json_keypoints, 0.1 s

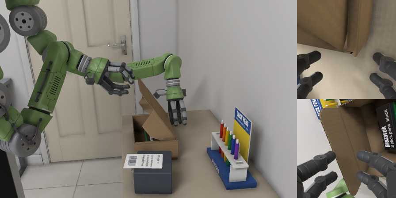R 447 2 254, 88 -5 -48, -44 30 -84, 30, tips 19 -23 147, 18 23 146, -18 23 146, -18 -23 147. L 647 94 44, 5 -39 -92, 0 92 -39, 79, tips 19 48 147, 18 -47 147, -18 -47 147, -18 47 147. Base. Camera 445 -904 535, 8 93 -35, 99 -9 -4
{"right": {"points": [341.8, 8.1, 311.4, 458.2, -5.7, 275.5, 436.0, 9.6, 232.9], "thumb": [18.6, -23.4, 146.5], "index": [18.4, 23.0, 146.4], "middle": [-18.4, 23.1, 146.4], "ring": [-18.4, -23.1, 146.5]}, "left": {"points": [640.7, 140.7, 154.2, 647.2, 139.8, 24.6, 646.8, 48.9, 62.8], "thumb": [18.6, 47.5, 146.9], "index": [18.4, -47.1, 147.1], "middle": [-18.4, -46.8, 146.5], "ring": [-18.4, 46.9, 146.5]}, "base": [0.0, 0.0, 0.000]}

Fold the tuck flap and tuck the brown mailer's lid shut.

{"right": {"points": [351.2, 27.3, 323.5, 470.1, 20.7, 293.0, 446.8, 28.8, 246.3], "thumb": [18.6, -23.5, 146.5], "index": [18.4, 24.3, 146.4], "middle": [-18.4, 24.3, 146.4], "ring": [-18.4, -24.4, 146.5]}, "left": {"points": [639.8, 141.7, 153.1, 646.3, 140.2, 23.4, 646.1, 48.8, 62.5], "thumb": [18.6, 48.1, 146.9], "index": [18.4, -47.8, 147.0], "middle": [-18.4, -47.6, 146.5], "ring": [-18.4, 47.6, 146.5]}, "base": [-0.1, 0.0, 0.000]}
